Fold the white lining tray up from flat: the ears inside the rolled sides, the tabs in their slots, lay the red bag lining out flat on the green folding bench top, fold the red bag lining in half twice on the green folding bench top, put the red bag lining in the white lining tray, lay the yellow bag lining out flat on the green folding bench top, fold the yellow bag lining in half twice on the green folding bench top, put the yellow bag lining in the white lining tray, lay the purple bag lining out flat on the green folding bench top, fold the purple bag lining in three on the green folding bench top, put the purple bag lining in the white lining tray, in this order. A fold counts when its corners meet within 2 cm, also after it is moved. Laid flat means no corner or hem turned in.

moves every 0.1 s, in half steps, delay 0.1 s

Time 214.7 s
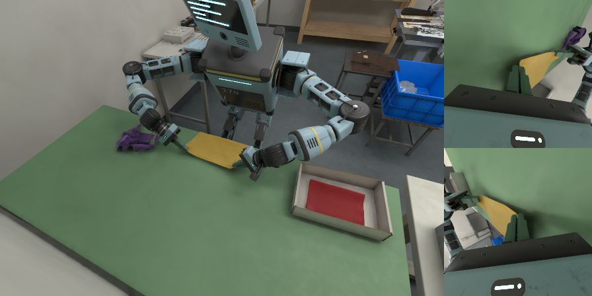C547 R449677408569566469435575514002e381622493 L502675382431566531446426540002e611622391

B552499500
B542500499
B529500499
B514500500
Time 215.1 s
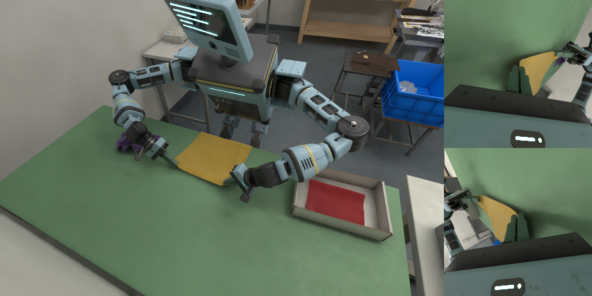C547 R441677390569566469435575514002e373622476 L494676365432566531446425540002e603622374

hold
hold
hold
hold
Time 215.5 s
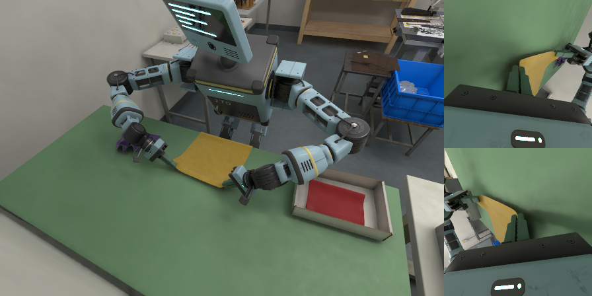C547 R441677391569566469435575514002e372622475 L494675365431566531446426540002e603622374

hold
hold
hold
hold
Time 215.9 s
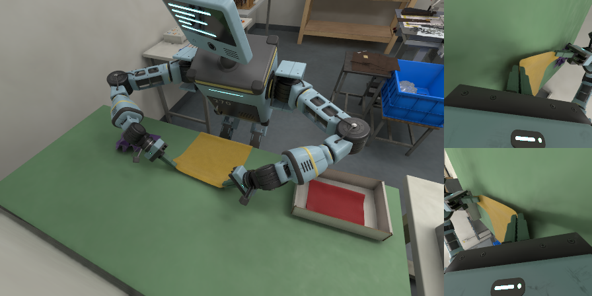C547 R441677390569566469435575514002e372622475 L494675365431566531446425540002e602622374

hold
R493500487 L493500487
R488500473503502500500 L488502473501498499500
R480502453504504499500 L480504453503496497500
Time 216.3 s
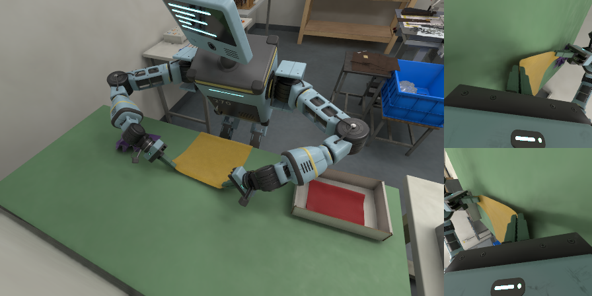C547 R440677387569566469435575515002e373622473 L492675362432566531446426539002e600622373

R474502437504504499500 L472504438504494496500
R469502433504504499500 L468504431504494496500
R469504433506504500500e523502448 L468504431503494497500e444504484
R471504437506506500500e526500448 L471504437503494497500e444502484
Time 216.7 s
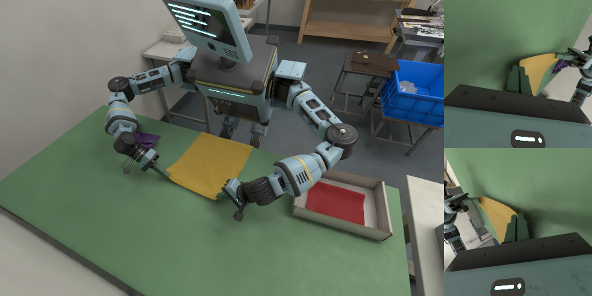C547 R434677375569566470436575519002e376624466 L487676350432567531443426535002e593624370

R475504441506506500500e527504453 L475506441503494497500e447504487
R477506447504506499500e525510460 L477506447504494496500
R479508451504506499500e527510458 L477506450504494496500
R477508455506504500500 L479508454502496496500
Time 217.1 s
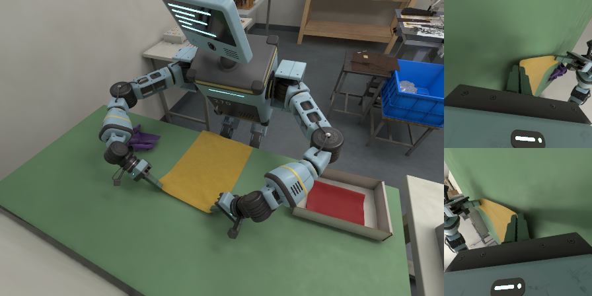C547 R428679362568567470437574525002e383626453 L481677336433567530440426530002e578626366

R481504460504504502500 L481506460502496496500
R491502473 L488504473
R496500487500502500513 L493500487501498499513
R499496496 L497496497
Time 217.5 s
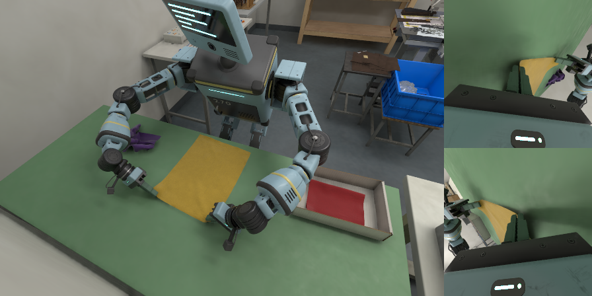C547 R426679356567568470437573527002e387627448 L478678330433568530438427528002e571627366

R497494500500502500510 L500492500500500500511
R488492508 L516492496
R474492516 L530492491
R464480523 L540480490
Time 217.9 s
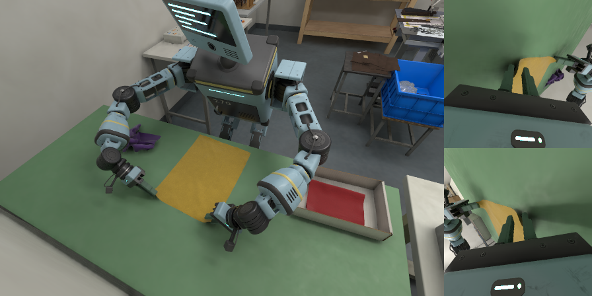C547 R424678357566568469438573528018e387626449 L480677330433568530438427528018e571627366

R464462526 L541462491
R469444534e476464533 L547444497e544466503
R476434545 L551434510e554460507
R476442564 L566444526e575466515
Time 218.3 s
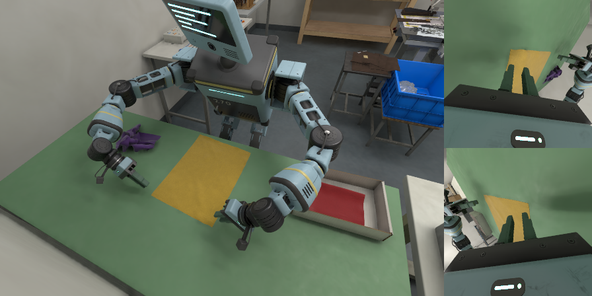C547 R416667364567568469438573528018e380620458 L491666329433568530438427528018e582620367

R475460581 L575460536
R479474574 L567474533
R487482551 L547480524
R492492524 L525492512
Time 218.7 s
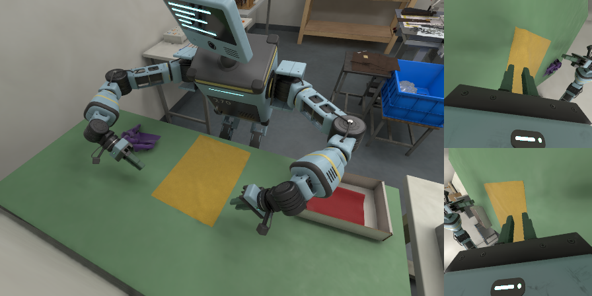C547 R412660379566568469438573528018e373616473 L505659336433568530438427528018e598617372

hold
R500500500
hold
B498500500
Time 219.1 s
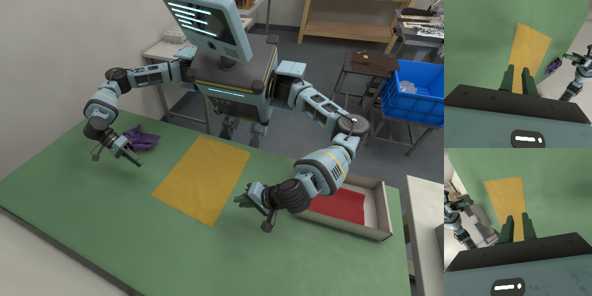C547 R412660380567568469438573528018e373616473 L506659336433568530438427528018e599617372

B490501500
R501500501 B476502500
B460502499
B450503499
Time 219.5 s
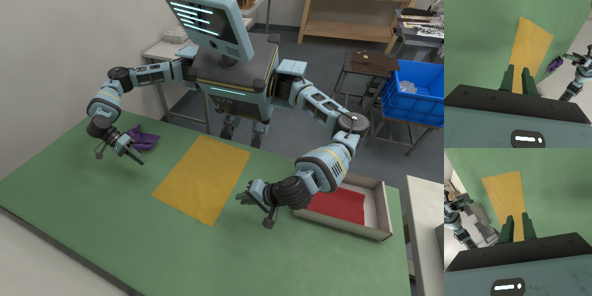C547 R416661387567568470438573528018e377616482 L509659343434568530438427528018e603617380

B448503499
B454503499
B466502500
B482501500
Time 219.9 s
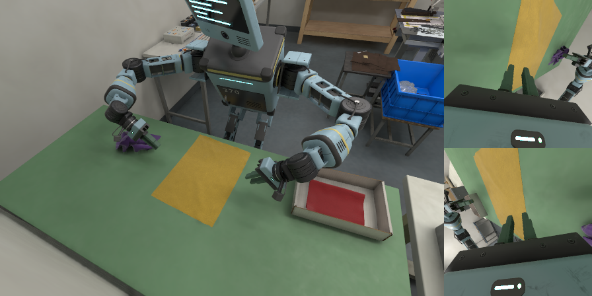C547 R425660406566568469438573528018e386616500 L519658362433568530438427529018e612617398

hold
hold
hold
hold
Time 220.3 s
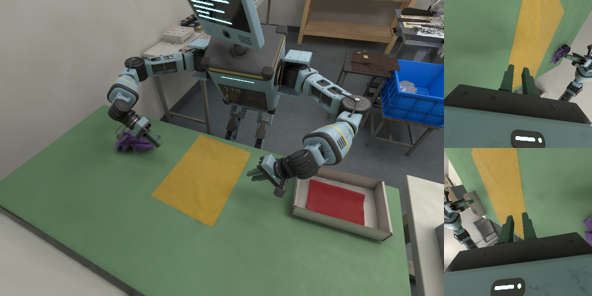C547 R425660406567568469438573528018e387616501 L519659362434568530438427528018e613617399

hold
hold
hold
R502500490488488511482 L498500510487514501482
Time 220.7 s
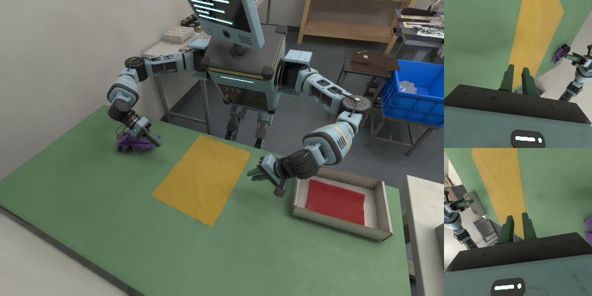C547 R425660407567568469438573528018e387616500 L519659363434568530438427529018e612617398

R506500480474472525500 L497500520469532502500
R509500466459454538500 L495500530452550504500
R510500455448442549500e517488459 L493500539439566505500
R511502451445434555500 L495502544435576504500
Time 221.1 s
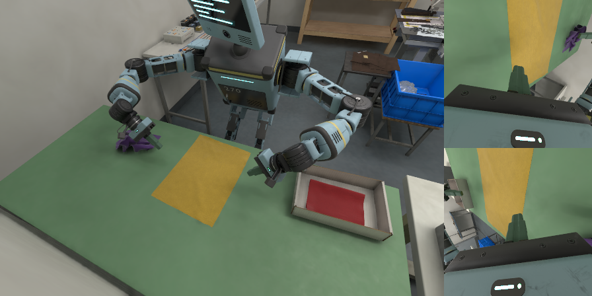C547 R427660400557576468418556486000e389615494 L518659369442577528457442569000e613616399

R513502452447430558500 L492504544438578501500
R513508452453426558500 L492510544442580500500e487486495
R510506449456426558500e525490457 L492508544445582500500
R511508451460424560500e528488457 L495510544449586499500
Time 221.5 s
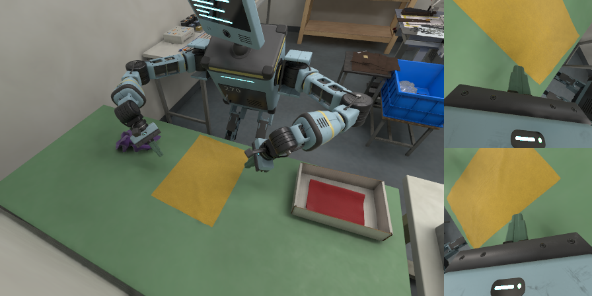C547 R430661390541584466428507431000e394614485 L516661378456587521509481598000e611613398

R513508452463422560500e531486454 L492510544452588496500
R511514451469422560500 L492514544456590495500
R511516451473420561500 L492516544459592492500
R513518452480420560500 L493518542465592489500e462494489
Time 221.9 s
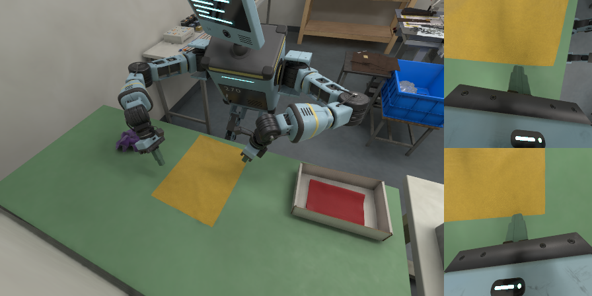C547 R432664379523590463485465407000e402612475 L515663388472595514569510572000e606612397

R511518451483418560500 L492518544469594488500e459490489
R511520451487416562500 L493522545474596487500e456494489
R511522451490418562500 L493524542476594487500e455496490
R513526452494420561500 L495528541481592485500e451496492
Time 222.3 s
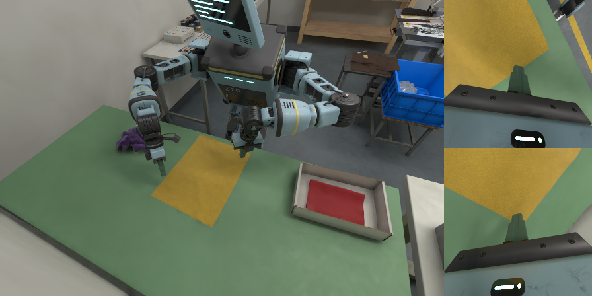C547 R435668370506592462549464421000e409612466 L513667396487599507598512516000e599610395

R511532456498426557500 L495532538485586484500e451498492
R508546471500446541500 L494548528490562487500
R503558483499468523500 L497560517495536491500
R500552492500486511500 L498552507497516497500
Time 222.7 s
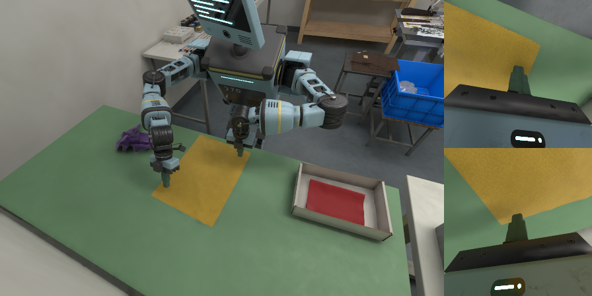C547 R437678362492591460589488456000e421616457 L512678403500600501592500461000e588613393

R500532497 L501532501
R500516500 L503516500
R497506500
R497504497499500499500e500496500 L504506504
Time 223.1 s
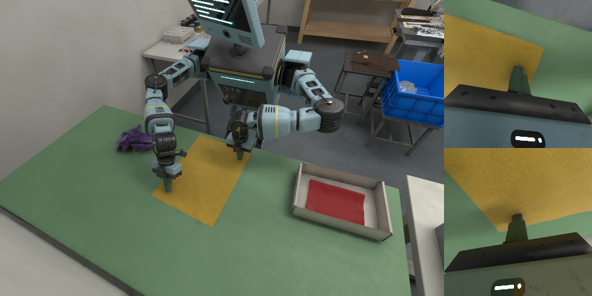C547 R437682361491591459590490457000e421619457 L512682403500600500591500459000e588615393

R497504494497498500500 L507506507501496499500
R503504492497496503500 L507506513501494499500
R507504490497494503500 L504506518501492499500
R509504492499494501500 L501506513500492500500
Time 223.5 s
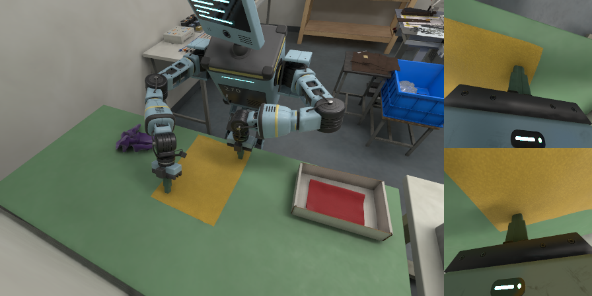C547 R437682360491590457591490460000e422618457 L513682406500600500592500462000e588615393

hold
R501504499500500500500
hold
hold
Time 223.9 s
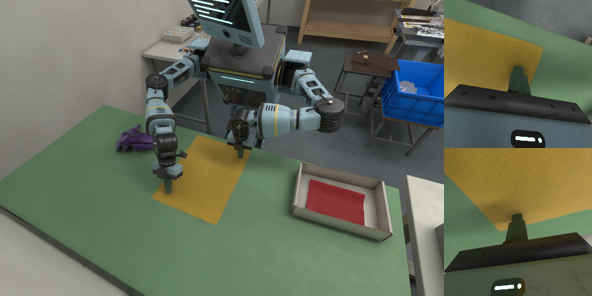C547 R438682360491589456592491461000e422618456 L513682406500600499593500463000e588615393

R507506510506500497500 L508506512
R513506523513500496500 L513506523
R520506539521502494500 L522506537501500499500e514496500
R523508547526502492500 L528506545e513496502
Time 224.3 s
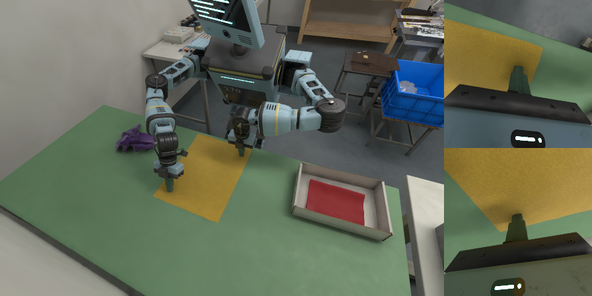C547 R440682364492593464591492460000e422617456 L515682411500600499593500463000e590614393

R520508544523502492500 L526506542501502499500e510500502
R515504536517500495500 L520504530e507500502
R508494520511500497500 L511494517
R505482514506500497540 L507480507501498501540
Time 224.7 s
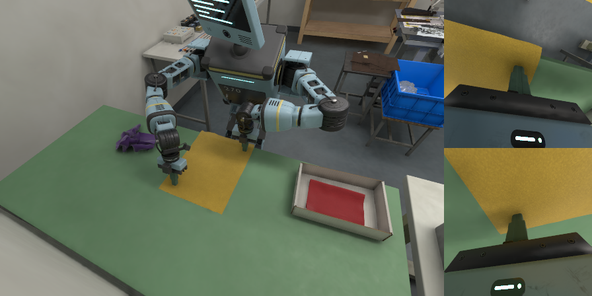C547 R443682371495597475591494459000e422616457 L519681417500600500593500462000e592613393

R509470533500500492540 L506470503504498507540
R517468561499498484540e441474545 L510470505508500514540
R522480587498498477540e423480564 L514480509511502520540
R528492603498496474534 L518490510511502523535
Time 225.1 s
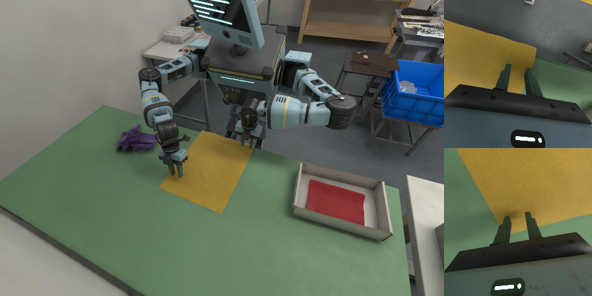C547 R446677383505597475590485460045e411612465 L521676418491599505592510462043e601613395

R531498611497496473500 L520496509511500526500
R529500613498496472500e430510586 L520498509511500526500
R531500614498496472500e437512590 L518498508511502526500
R532498613498496472500e445516590 L518498508511502526500
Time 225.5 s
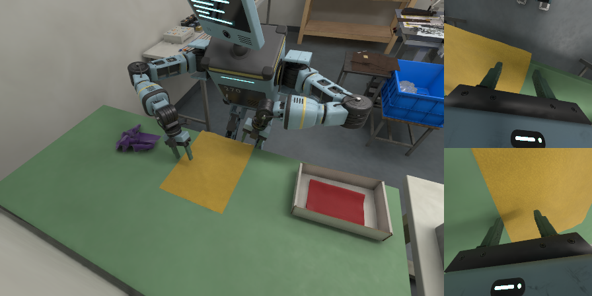C547 R452676407525593473587466463064e395614484 L525675420472595512588530463064e617617400

R532500613498496472500e452522592 L520498509513502526500
R531498614498496472500e458522598 L518496510512500527500
R531500614498496472500e465524599 L518496510511500526500
R531498611498496472500e470526605 L520496509511502526500
